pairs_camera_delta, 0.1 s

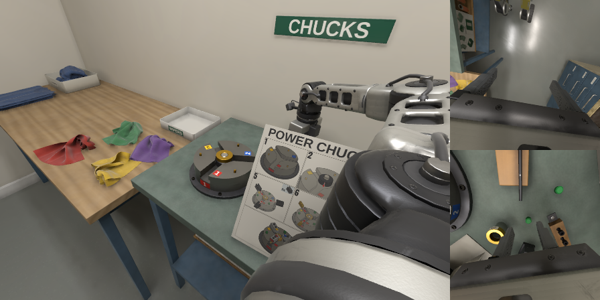R 260 2 726, 0 81 58, 79 -35 50, 47. L -366 67 -7, 0 81 58, -61 46 -65, 110. Base. Head -53 36. Camera 1358, 0 -81 -58

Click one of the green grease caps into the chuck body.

R: position x=+10 y=+22 z=+17 rotation rx=+0.1 ry=+0.1 rz=-0.2 | L: position x=-1 y=+0 z=+1 | head pan=+0.1 tilt=+0.0
